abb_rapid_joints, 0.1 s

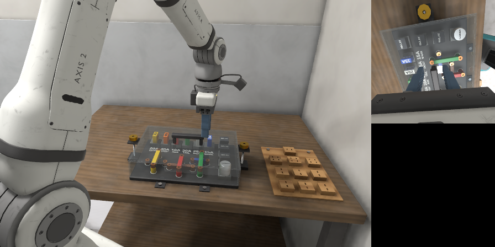R joints 6 20 110 -1 50 67, 536 -55 116, 0 -1 -100, -96 -29 0, 39. Torso joints 469. Base. Camera -94 -317 458, 80 42 -43, 47 -88 1
MoveAbsJ [6.4,19.9,110.4,-0.5,49.6,66.9], vmax, fine, tool0;
g_MoveTo 38.8;
Set_torso [468.7];
Set_base [0.0,0.0,0.0];

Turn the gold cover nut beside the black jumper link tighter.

MoveAbsJ [3.7,18.6,112.4,-0.2,49.1,46.7], vmax, fine, tool0;
Set_base [-0.3,0.0,0.0];
